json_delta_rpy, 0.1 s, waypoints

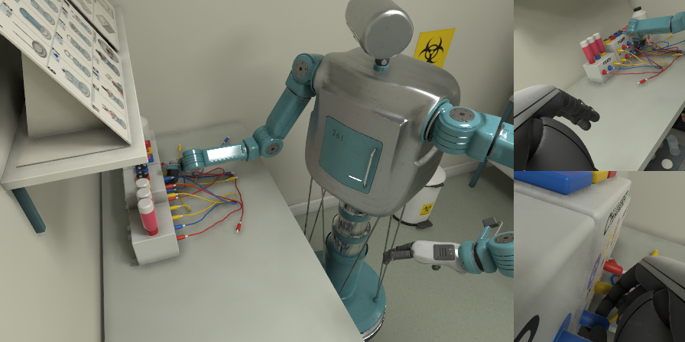R 470 -542 36, 40 -21 -89, -45 -89 0, 3, tips 14 34 106, 18 59 109, 7 45 62. L 291 328 250, -18 -34 -92, -64 75 -15, 96, tips 15 12 123, 21 -106 124, 4 -106 125. Base. Camera 923 486 978, -51 -58 -64, -75 66 0

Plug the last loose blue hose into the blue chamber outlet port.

{"right": {"position": {"x": -2.1, "y": 0.6, "z": 1.0}, "rotation": {"roll": -0.1, "pitch": -0.3, "yaw": 0.2}, "grip": 0.04, "thumb": {"thumb_x": 1.0, "thumb_y": -2.0, "thumb_z": 0.0}, "index": {"index_x": 0.0, "index_y": 1.0, "index_z": 0.0}, "middle": {"middle_x": 0.0, "middle_y": -0.1, "middle_z": 0.5}}, "left": {"position": {"x": 0.7, "y": -0.6, "z": 0.2}, "rotation": {"roll": 0.3, "pitch": -0.1, "yaw": 0.3}}, "base": {"forward": 0.0, "left": -0.2, "turn_left": 0.0}}
